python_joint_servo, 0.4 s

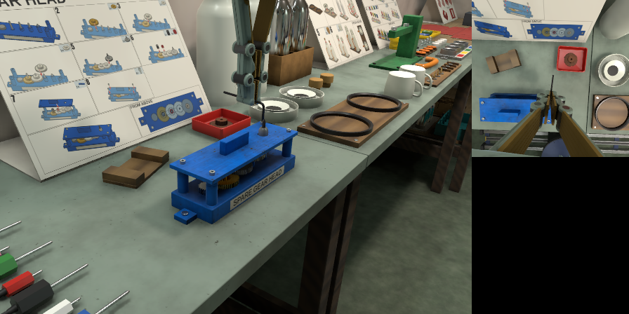R joints -12 58 90 2 32 16, 877 178 121, 0 1 -100, -9 -100 -1, 3. Torso joints 233. Base. Camera 464 774 331, 53 -73 -42, -80 -60 4
arm.servo_j([-0.202, 1.006, 1.566, 0.027, 0.566, 0.271])
arm.gripper.move(0.003)
torso.move(0.233)
base.move(0.000, 0.000, 0.000)

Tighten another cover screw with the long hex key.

arm.servo_j([-0.194, 1.003, 1.579, 0.008, 0.562, 0.615])
arm.gripper.move(0.000)
